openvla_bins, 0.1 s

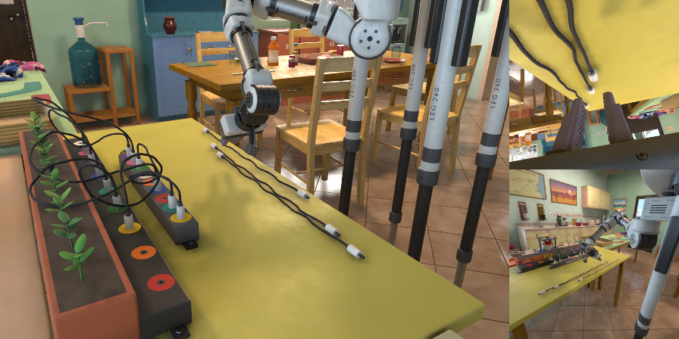R -67 -79 1140, -39 34 86, -87 18 -46, 23. Base. Camera 434, 1 -92 -38

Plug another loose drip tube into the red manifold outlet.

126 129 133 128 128 128 44 128 128 128
